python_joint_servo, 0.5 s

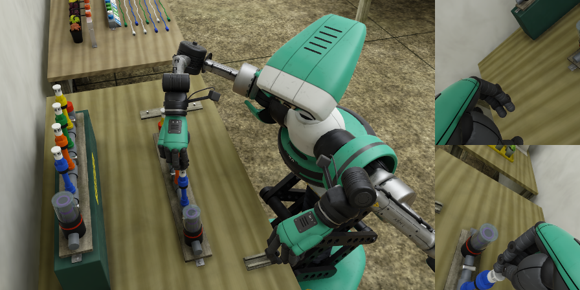R joints 127 50 -82 110 108 -67 4, 495 -49 208, 3 5 -100, 50 87 6, 0, tips 15 50 122, 25 45 123, 4 46 123, -10 41 59, -22 41 54. L joints -15 88 77 122 102 -93 19, 416 334 243, 0 0 -100, -97 25 0, 35, tips 15 -22 124, 24 -72 125, 6 -72 125, -10 -40 66, -22 -39 59. Torso joints 116. Base. Camera 783 713 1001, -34 -66 -67, -88 47 -1
right.servo_j([2.220, 0.867, -1.426, 1.919, 1.880, -1.165, 0.077])
right.gripper.move(0.000)
right.move_thumb(0.015, 0.050, 0.122)
right.move_index(0.025, 0.045, 0.123)
right.move_middle(0.004, 0.046, 0.123)
right.move_ring(-0.010, 0.041, 0.059)
right.move_little(-0.022, 0.041, 0.054)
left.servo_j([-0.253, 1.533, 1.343, 2.133, 1.775, -1.630, 0.338])
left.gripper.move(0.035)
left.move_thumb(0.015, -0.022, 0.124)
left.move_index(0.024, -0.072, 0.125)
left.move_middle(0.006, -0.072, 0.125)
left.move_ring(-0.010, -0.040, 0.066)
left.move_little(-0.022, -0.039, 0.059)
torso.move(0.116)
base.move(0.000, 0.000, 0.000)

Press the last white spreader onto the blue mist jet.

right.servo_j([2.234, 0.852, -1.410, 1.897, 1.898, -1.212, 0.075])
right.move_thumb(0.018, 0.071, 0.111)
right.move_index(0.020, 0.038, 0.120)
right.move_middle(0.005, 0.038, 0.118)
right.move_ring(-0.010, 0.043, 0.055)
right.move_little(-0.022, 0.042, 0.051)
left.servo_j([-0.247, 1.535, 1.349, 2.130, 1.779, -1.637, 0.339])
left.gripper.move(0.036)
left.move_thumb(0.015, -0.021, 0.124)
left.move_index(0.024, -0.073, 0.125)
left.move_middle(0.006, -0.072, 0.126)
left.move_ring(-0.010, -0.040, 0.065)
left.move_little(-0.021, -0.039, 0.059)
torso.move(0.115)
